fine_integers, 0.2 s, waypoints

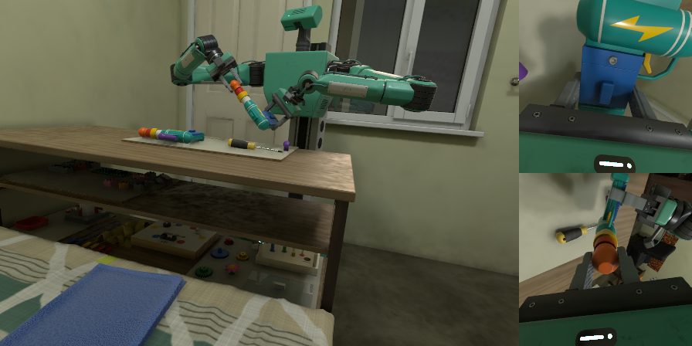R 542 -45 993, -2 71 -71, -47 62 63, 35. L 463 72 873, 0 -70 -71, 2 -71 70, 64. Camera 1447 623 921, -84 -49 -23, -52 85 8
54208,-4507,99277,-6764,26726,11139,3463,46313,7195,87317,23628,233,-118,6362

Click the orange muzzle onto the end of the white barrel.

54110,-4395,99290,-6762,26725,11127,2474,46298,7228,87400,23582,187,-54,5364
